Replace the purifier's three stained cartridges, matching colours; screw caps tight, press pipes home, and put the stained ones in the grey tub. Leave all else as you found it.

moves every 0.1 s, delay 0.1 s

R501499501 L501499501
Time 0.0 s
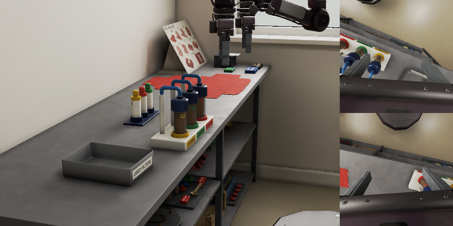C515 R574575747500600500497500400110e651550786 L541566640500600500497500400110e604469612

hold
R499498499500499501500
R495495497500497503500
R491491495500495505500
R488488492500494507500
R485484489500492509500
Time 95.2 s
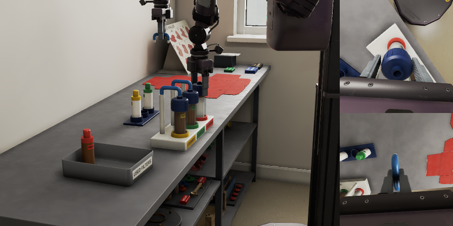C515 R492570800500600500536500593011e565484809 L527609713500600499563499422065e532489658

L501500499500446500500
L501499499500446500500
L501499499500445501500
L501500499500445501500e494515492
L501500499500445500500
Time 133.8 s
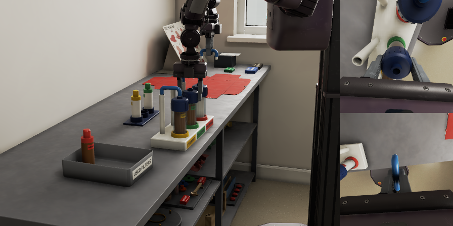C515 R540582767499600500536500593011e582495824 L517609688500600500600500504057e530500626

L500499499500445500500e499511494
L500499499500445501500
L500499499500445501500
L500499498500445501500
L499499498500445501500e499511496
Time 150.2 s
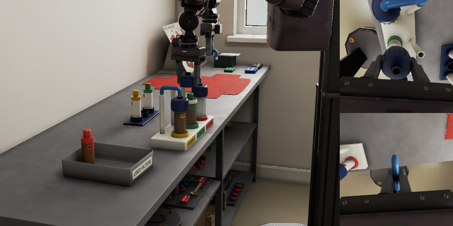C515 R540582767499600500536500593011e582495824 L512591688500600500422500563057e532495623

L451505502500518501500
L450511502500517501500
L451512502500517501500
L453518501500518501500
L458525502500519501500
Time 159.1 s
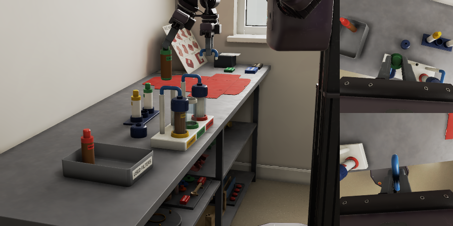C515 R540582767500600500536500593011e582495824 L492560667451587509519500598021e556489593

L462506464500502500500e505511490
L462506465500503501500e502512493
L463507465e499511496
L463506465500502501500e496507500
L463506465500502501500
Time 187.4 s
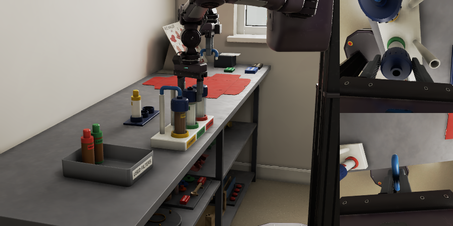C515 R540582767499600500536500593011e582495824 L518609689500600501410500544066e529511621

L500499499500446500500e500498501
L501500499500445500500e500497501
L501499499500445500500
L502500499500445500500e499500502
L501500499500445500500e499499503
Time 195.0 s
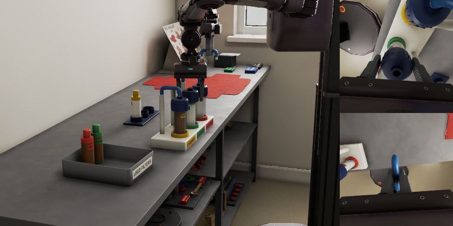C515 R540582767499600500536500593011e582494824 L517609689500600500401500483065e529512621

L502501499500474500500e500499501
L501499500500481500500e500492502
L501499499500482500500
L501499499500482500500
L501499499500480500500
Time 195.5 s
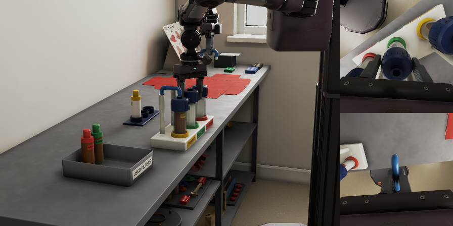C515 R540582767499600500536500593011e582495824 L517609689500600500420500440065e529511622

L501500499500467500500
L501500499500457500500e500508497
L501500499500470500500
L501499499500489500500
hold
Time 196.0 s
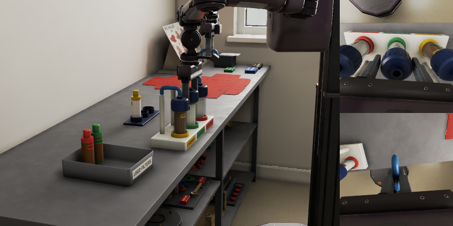C515 R540582767500600500536500593011e582496824 L517609689500600500462500407065e529514621

L501499499500500500483
hold
hold
hold
hold
hold
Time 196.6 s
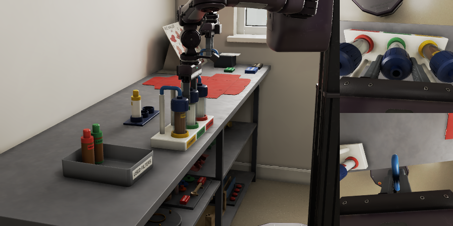C515 R540582767500600500536500593011e582496824 L517609688500600500463500407057e529514621

L501499500501502501500
L501499500501508501500
L501499500500514500500
L501499500500518500500
L501499500500519500500
L501499500500518500500
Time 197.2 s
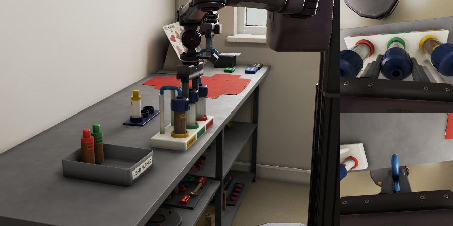C515 R540582767500600500536500593011e582496824 L517609688500600500443500418057e529513621

L501499500500520500500e499493503
L501500500500534500500
L501500500500548500500
L501500500500553500500e500488505
L501500500500554500500
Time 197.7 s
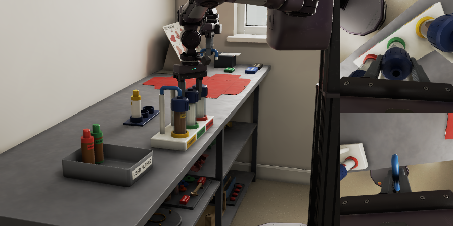C515 R540582767500600500536500593011e582495824 L517609688500600500405500469057e529508623

L501500500500555500500
L501500500500555500500e500487507
L501500500501555500500
L502500500501555500500
L502500500500555500500e501487509
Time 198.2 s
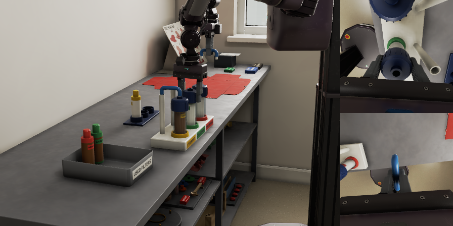C515 R540582767499600500536500593011e582495824 L517609688500600500425500566057e529502626

L502500500500555500500
L502500500501555500500
L502500500501555500500e502486510
L502500500501555500500
L502500500501555500500e501496504
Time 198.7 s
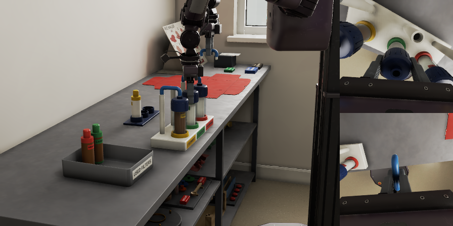C515 R540582767499600500536500593011e582495824 L517610688500600500521500598057e531493631

L502500500501555500500
L502500500501554500500e499502500
L502500500501554500500
L502500500501555500500e499503499
L501500500501555500500e499504498
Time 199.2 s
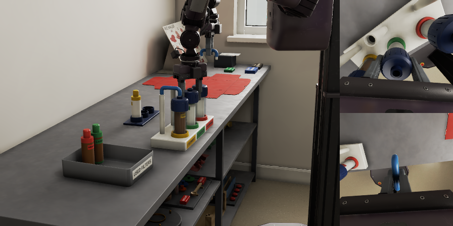C515 R540582767500600500536500593011e582495824 L517610688500600500595500532057e531493632

L501500500501552500500e499505497
L501500500500540500500
L501499500500526500500
L501499500501519500500
L501499500501518500500e499504497
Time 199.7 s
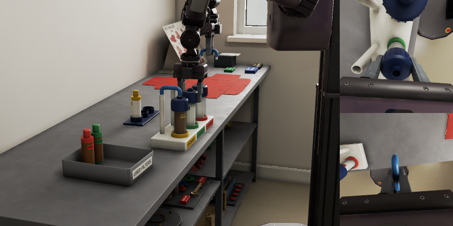C515 R540582767500600500536500593011e582495824 L517610688500600500591500458057e531492632

L501499500500518500500e498508495
L501499500500520500500
L501500500500533500500
L501500500500544500510
L501499500500531500508
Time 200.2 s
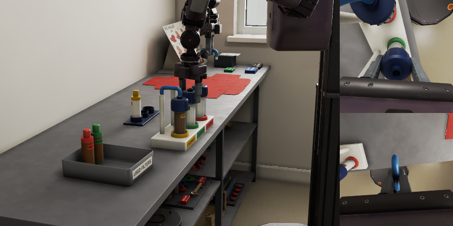C515 R540582767499600500536500593011e582495824 L517610688500600500560500420057e531491633

hold
hold
hold
L501500499
hold
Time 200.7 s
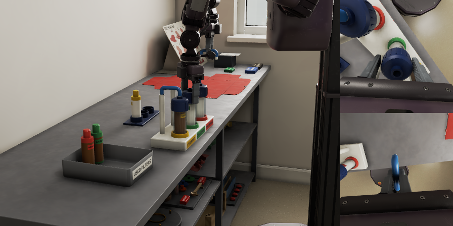C515 R540582767500600500536500593011e582495824 L517610689500600500544500410065e531491634

hold
hold
L501499499500477500500
L501499499500455500500
L501500498501447500500
L501500499501446500500
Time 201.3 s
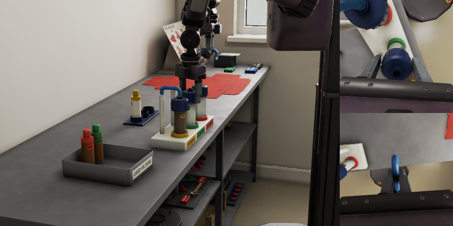C515 R540582767499600500536500593011e582495824 L517610689500600500578500437065e530495630

L501499499500446500500e498511494
L500499499500447500500
L501500499500447500500
L501500499500447500500
L501499499500446500500
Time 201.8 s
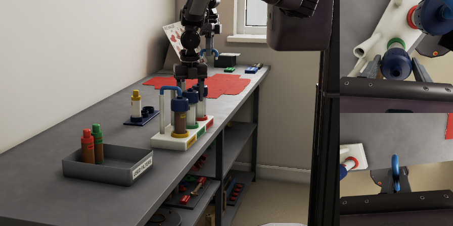C515 R540582767499600500536500593011e582495824 L517610689500600500594500534065e529502625

L501499499500446500500
L501500499500446500500e499510497
L501500500500447500500
L501499500500447500500
L501499499500446500500
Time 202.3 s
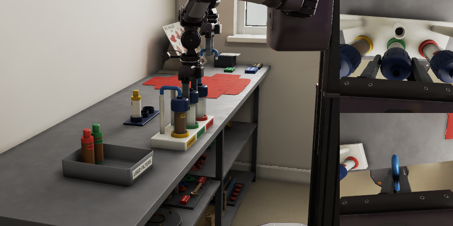C515 R540582767499600500536500593011e582495824 L517610689500600500520500598065e529509623

L501500498500446500500
L501500499500447500500e499507500
L501500499500447500500e499498503
L501499499500446500500
L502499500500446500500e500500499
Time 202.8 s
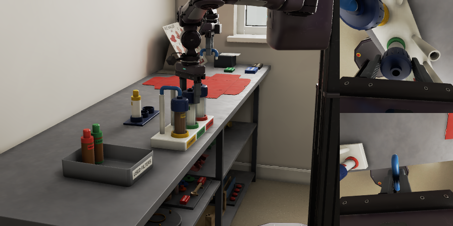C515 R540582767500600500536500593011e582495824 L517610688500600500426500568065e529513621

L501500499500447500500e500496501
L501499499500447500500
L501499499500446500500e499500502
L501500499500446500500e499499502
L501500500501447500500e500502500
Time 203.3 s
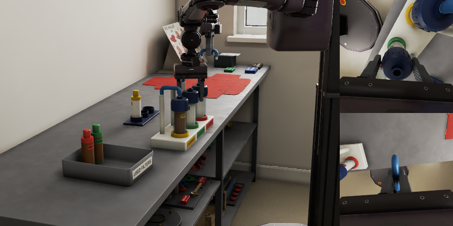C515 R540582767500600500536500593011e582494824 L517610689500600500404500472065e529512622

L502500499501447499500e501500499
L501498499500450500500
L501499499500469500500
L501500499500489500500
hold
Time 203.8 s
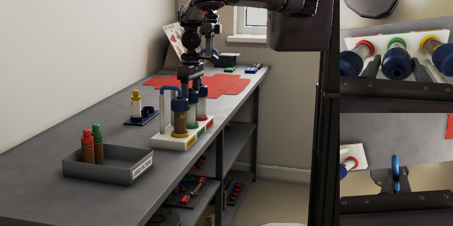C515 R540582767499600500536500593011e582495824 L517610689500600500452500412065e529514621

L501499499500500500484
hold
hold
hold
L501500500
hold
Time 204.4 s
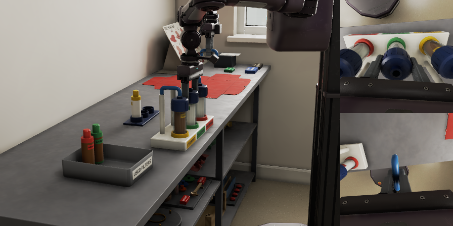C515 R540582767500600500536500593011e582495824 L517610688500600500452500412057e529513621

hold
hold
L501500500501522500500e500493502
L501500500501544500500
L501500500500551500500
L501500500500551500500e500488504
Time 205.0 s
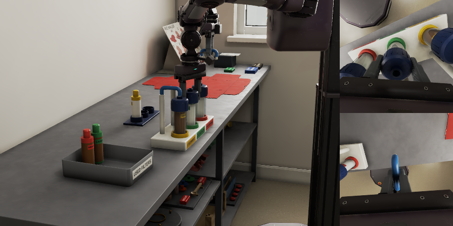C515 R540582767499600500536500593011e582495824 L517610688500600500415500448057e529510622

L501500500501551500500
L501500500500551500500
L501500500500551500500e500488505
L501500500501551500500
L502500500500551500500
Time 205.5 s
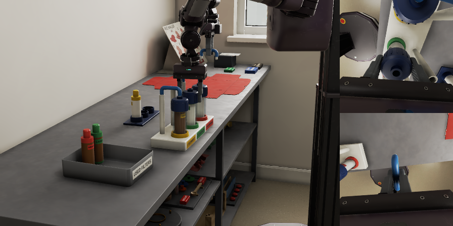C515 R540582767499600500536500593011e582495824 L517610688500600500409500541057e529503625

L502500500500551500500e501487507
L502500500500551500500
L502500500500551500500
L502500500500551500500e501488509
L502500500500551500500
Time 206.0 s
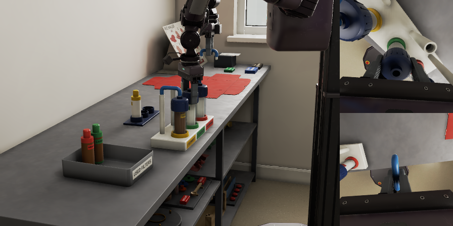C515 R540582767499600500536500593011e582495824 L517610688500600500483500599057e530496629

L502500500500551500500
L502500500500551500500e500497504
L502500500500551500500
L502500500500549500500e499502500
L502500500500541500500
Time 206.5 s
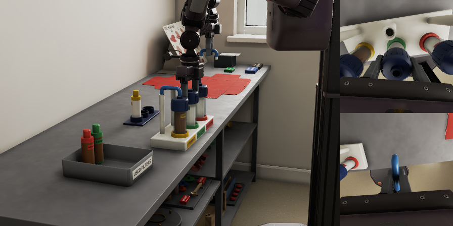C515 R540582767500600500536500593011e582495824 L517610688500600500571500570057e531494632

L502500500500532500500
L502500500500525500500e499502500
L502500499500520500500e498507495
L502500499500516500500
L502499499500513500500
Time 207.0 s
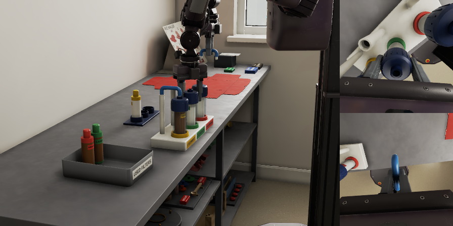C515 R540582767500600500536500593011e582495824 L517610688500600500594500534057e530494631

L501499500500512500500
L501499500501510500500
hold
L502499499500503500500
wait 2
L501499499500502500510
L501499499500502500509
hold
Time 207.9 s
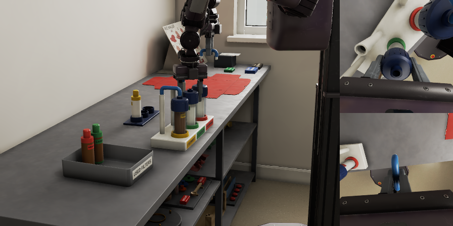C515 R540582767500600500536500593011e582495824 L517610689500600500597500523056e531494631

hold
hold
L501500499
L501496499
L501490499
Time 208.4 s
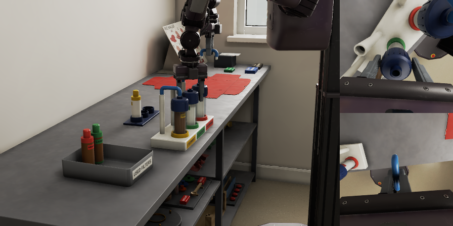C515 R540582767499600500536500593011e582495824 L517610689500600500598500521065e531493631

L501481499
L501473499
L501471499500495499460
L502474499501485498460
L501479499502475497460
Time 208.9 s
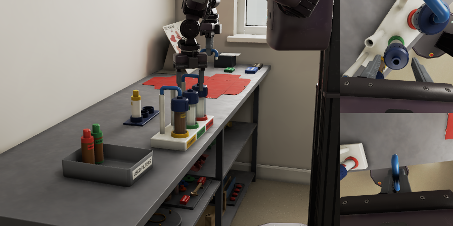C515 R540582767499600500536500593011e582495824 L517598689501600501596499527065e535487627

L500481499502470497500
L499483497502468496460
L499485495502467496460e505502486
R500499496 L497488493501467495472e504503487
R498499490 L496490492500467494500e502505489
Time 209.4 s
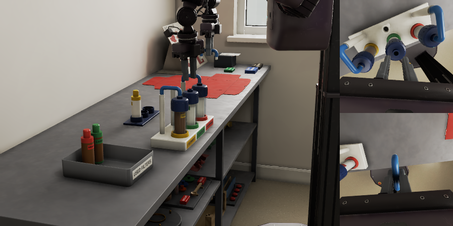C515 R540582767500600500536500593011e581495824 L517589687506600506564491576025e537488618

R493499479 L494493490499467494500e501507490
R488499466 L491496487499468493500e501508490
R485498456 L490498485499468493500e502508489
R483498451 L489500484499468493500
R483498449 L490500484499467493500
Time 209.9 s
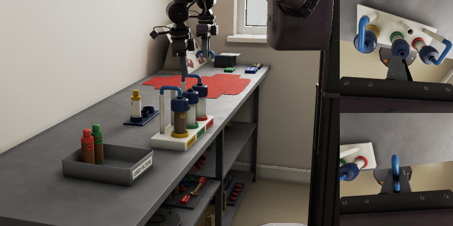C515 R533582750500600501536499593011e563486809 L512586681513599511506488599000e538492612

R483498449 L490500485499467493500
R483498450 L490500485499468493500
R482498450e473496453 L489500485499468494500
R482498450e477497452 L489499485498468493500
R482498450e480501452 L490500485497468491500
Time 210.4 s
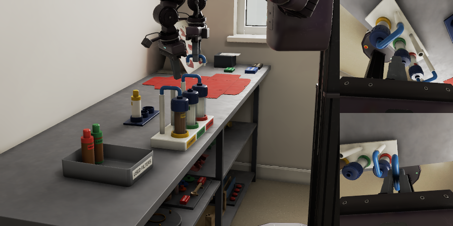C515 R522581722500600501536499593011e546484784 L505586673517597519445494583000e541498605

R482498451e483503452 L489500486496469490500
R482499452e487504451 L489500486495469489500
R484504455 L490499486495469489500e495503506
R487514462 L490499487495470489500e497497506
R491519475 L490500487495469489500e496499506
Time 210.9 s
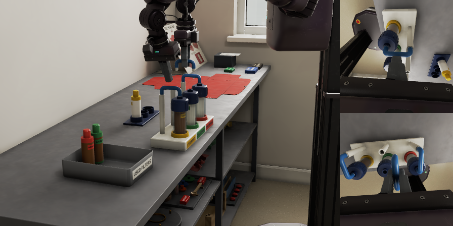C515 R512583696500600501536499593011e539487758 L498587664524594523408514537000e540500605

R496518490 L490501488495469489500
R500512500 L492503489495469489500e496506503
R501505502 L493504491495469489500e497504503
R501500501500500501500 L494506492494470489500e495507505
L496508493493471488500e493511506
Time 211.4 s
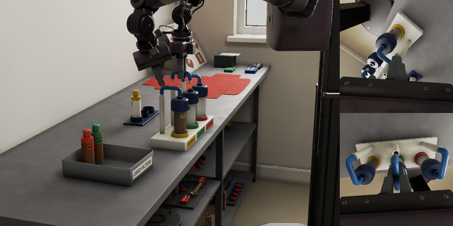C515 R510590691499600501536500593011e537491755 L492588658528591530409535478000e539503605

R502499501 L497510494492471486500e490508512
L498513495491472485500e488506517
R501499502 L499514498490472485500e488510517
L500515500490472485500e489509516
L502517500490472485500
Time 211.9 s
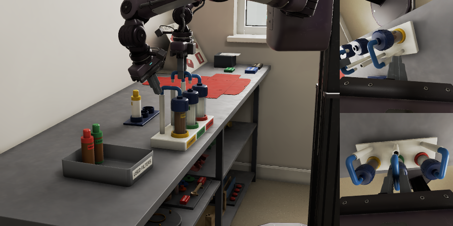C515 R510590691499600501536500593011e537491755 L490595655535588533447548429000e534507611

L503518500490472485500e490516514
L503519501490472485500e491516514
L502519502490472485500e491518514
L502519503491472485500e493518514
L502518502491472485500e494519513
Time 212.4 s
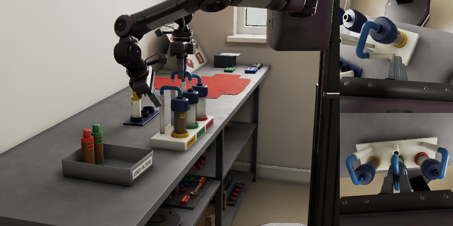C515 R510590691499600501536500593011e537490755 L491606655542583537506538408000e530515617

L503518502490472485500e495520512
L503519502490472485500e496521510
L502518502491473485500e497520511
L502517502491475486500
L501513503493479489500
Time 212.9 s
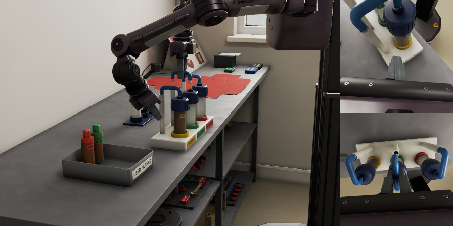C515 R510590691499600501536500593011e537491755 L491617655544578545560512421000e529526621

L502509502495485492500
L503504501497492496500
hold
L503499501
hold
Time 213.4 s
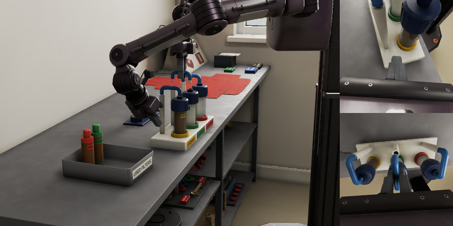C515 R510590691499600501536500593011e537490755 L491621656543577548575500434000e529530621

L502499501500500500500
hold
hold
hold
hold
R502499502 L504498503
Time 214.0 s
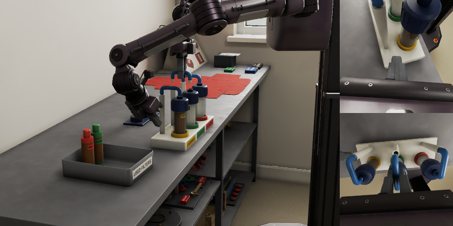C515 R510590691499600501536500593011e537490755 L490621656543576548575500434000e529530622

L505498504
R501499502
hold
hold
R501505501
R502511501
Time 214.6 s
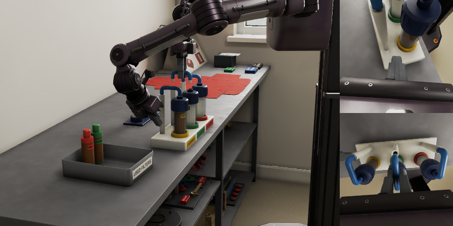C515 R510590691499600501536500593011e537491755 L491620656543576548575500434000e530530621

R502513501
R501512502
R501511502
R501511501
R501511501
